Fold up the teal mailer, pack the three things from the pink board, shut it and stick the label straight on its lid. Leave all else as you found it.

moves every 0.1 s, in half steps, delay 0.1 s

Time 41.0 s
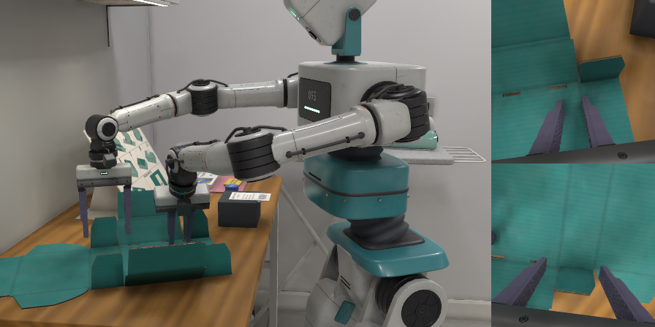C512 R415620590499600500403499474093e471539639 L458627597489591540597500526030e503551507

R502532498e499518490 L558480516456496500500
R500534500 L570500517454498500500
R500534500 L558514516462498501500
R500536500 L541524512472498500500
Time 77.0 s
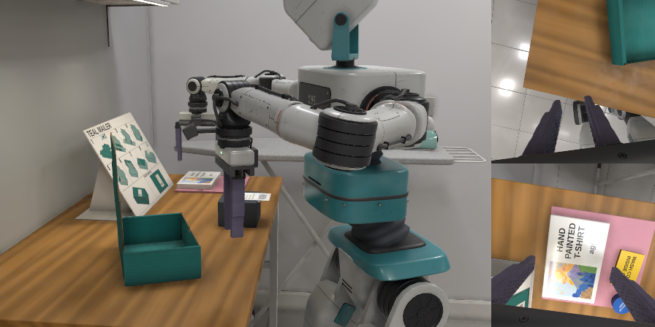C512 R458608757500600500599500488128e522539718 L494594522499600500474500596040e537536461

hold
hold
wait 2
R501522493e503488501 Le502492499
R503544488
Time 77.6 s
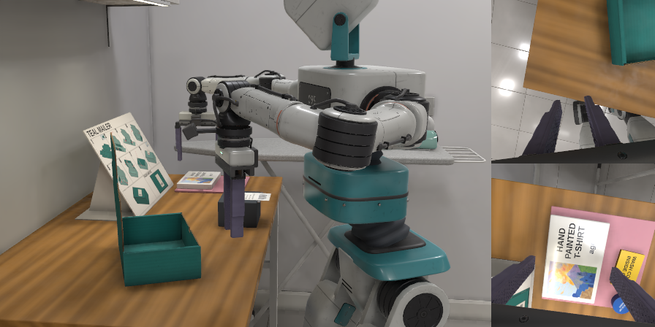C512 R458608757500600500599500488128e522539718 L494594522499600500474500596040e537536461

R504554485
R504550485 L500502500
R502530490
hold
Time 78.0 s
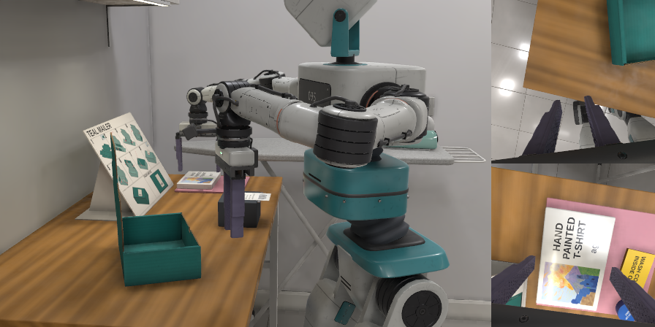C512 R459618754500600500599500488128e524538718 L494594522499600500474500596040e537535460

hold
hold
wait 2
R500498500
hold
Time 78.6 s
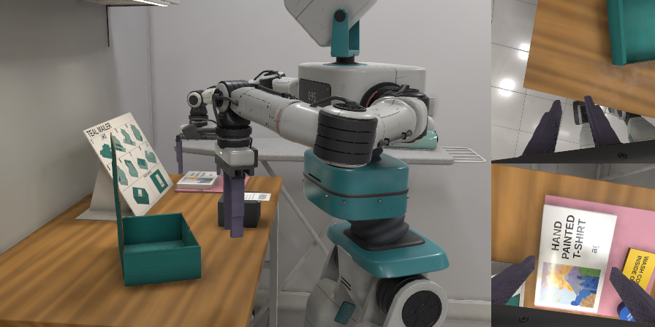C512 R459619754500600500599500488128e524538718 L494594522499600500474500596040e537535460

hold
hold
R500510500
R500518500
R500522500
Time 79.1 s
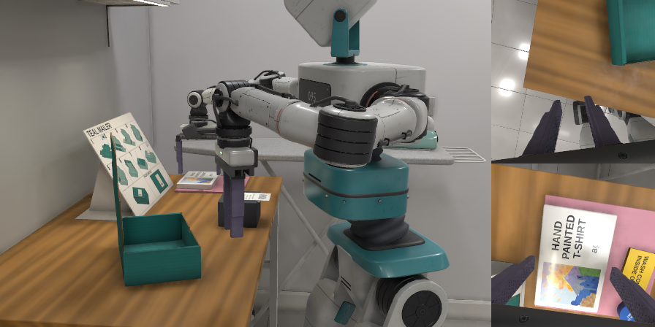C512 R459620754500600500599500488128e524538718 L494594522499600500474500596040e537535460

R500518500
R500510500
hold
hold
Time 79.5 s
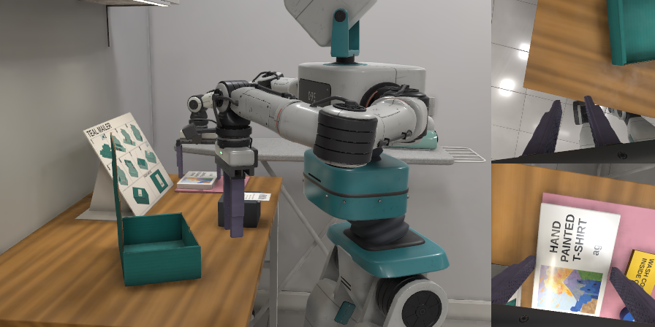C512 R459623754500600500599500488128e523538718 L494594522499600500474500596040e537535460

R500512500
R500522500500500500497
R500518500
hold
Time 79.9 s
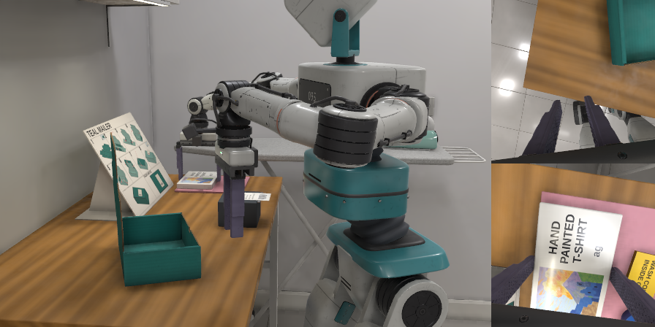C512 R459626754500600500599500488128e522539717 L494594522499600500474500596040e537535460

R500500500500498500497
hold
R500498500500500500500
R500498500500500500496
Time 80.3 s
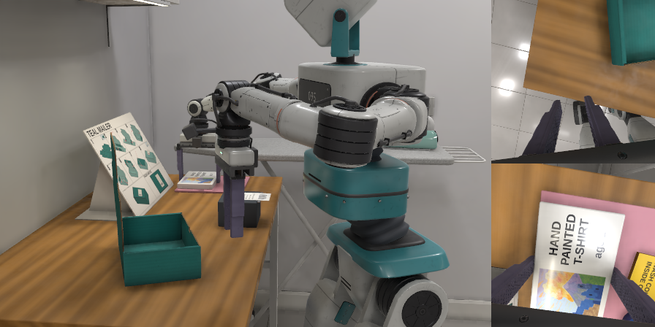C512 R459627754500600500599500488124e522539717 L494594522499600500474500596040e537535460

R500498500500500500509
R500500500
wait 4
R500474500
R500446496
R506420480500498500500
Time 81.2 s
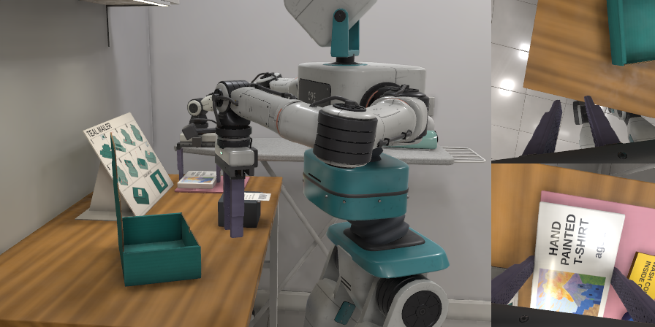C512 R459625754500600500599500489124e522539717 L494594522499600500474500596040e537535460

R511406462500496500500
R517414439500494500500
R524432415497492499500
R528460400497492499500
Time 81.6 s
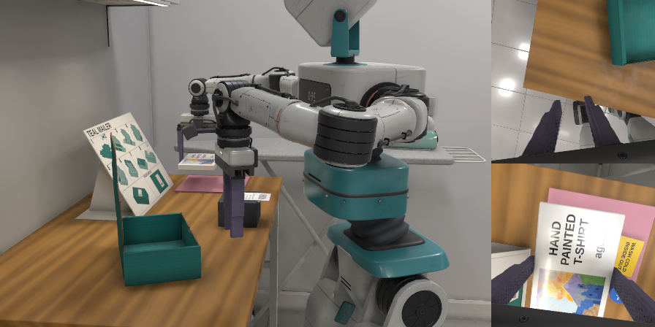C512 R461606746499600501600501491124e532536720 L494594522499600500474500596040e537535460

R530482391497492499500e546502509
R533496383497492499500e537504504
R534500380497492499500e528502502
R534502380496492497500e518500500
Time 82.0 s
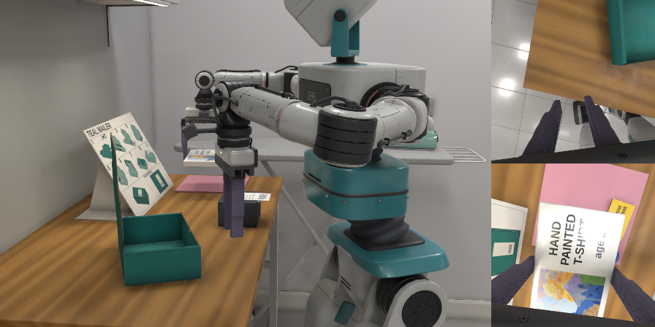C512 R467601723499600501600501497124e543535722 L494594522499600500474500596040e537535460

R533504378496492497500e507500501
R534504380496492497500e497500499
R534502380497492499500e488500499
R533502378497492499500e475502499
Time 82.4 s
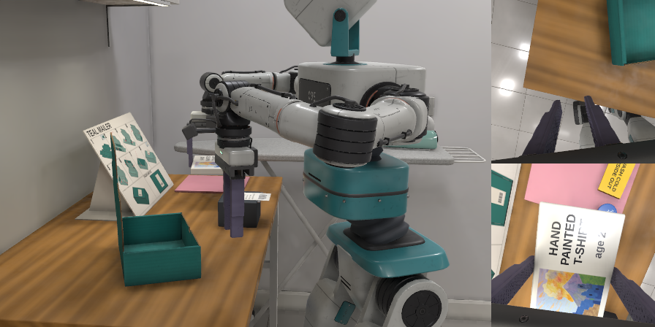C512 R474601698499600501600501503124e546535722 L494594522499600500474500596040e537535460

R531502379497492499500
R529502380496492497500
R523502381496492497500
R502502384497492499500
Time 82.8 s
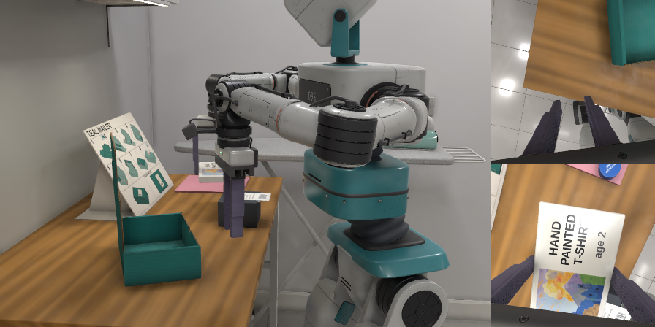C512 R481601672499600501600501509124e538535721 L494594522499600500474500596040e537535460

R481502385497492499500
R462502387499492498500
R451502388499492498500e372504435
R448502390498492501500e384500424
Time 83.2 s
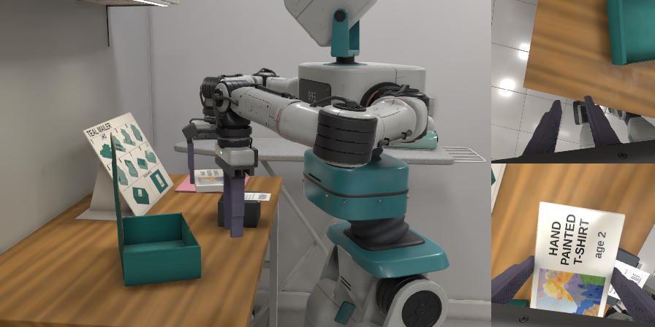C512 R478601648500600501599500515124e513537713 L494594522499600500474500596040e537535460

R446502391498492501500
R447502392498492501500
R444500392498492501500
R446500391499492503500
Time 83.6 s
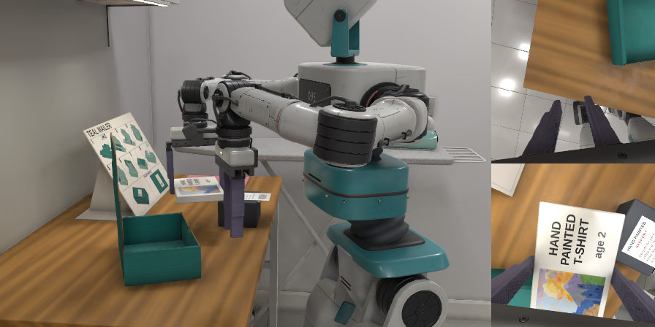C512 R466601624501600501598499520124e489538695 L494594522499600500474500596040e537535460

R446500391499492503500
R452504390498494501500e452494399
R458506389498496501500
R466506386
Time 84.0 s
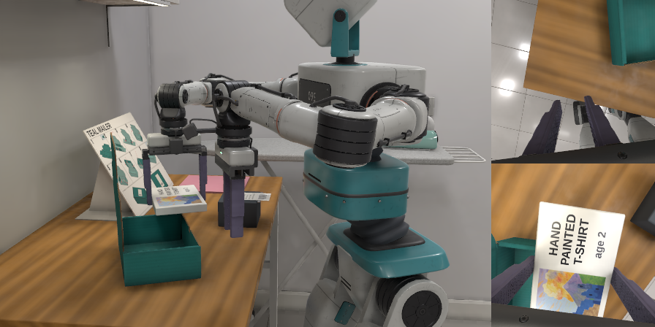C512 R454602597501600501597499526124e473538665 L494594522499600500474500596040e537535461

R473506387
R480506407
R486506434
R491504467
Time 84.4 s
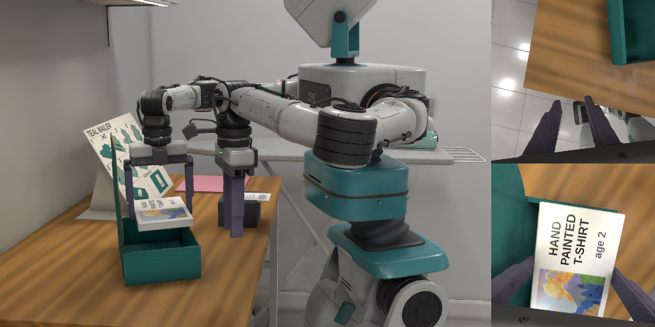C512 R450603577501600501596499526124e471538648 L494594522499600500474500596040e537535461

hold
hold
hold
R495520498
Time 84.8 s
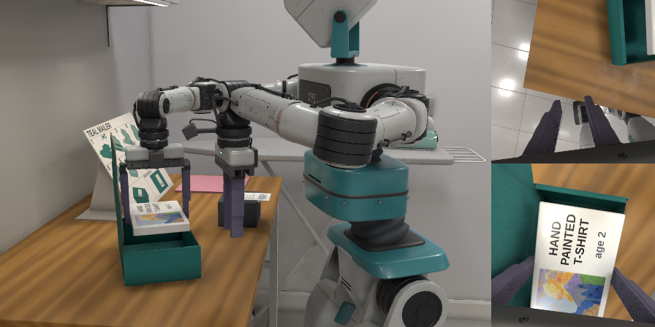C512 R448604572500600500596500526124e471539644 L494594522499600500474500596040e537535460

R491540495
R492556497
R496564500e503524501
R500568500
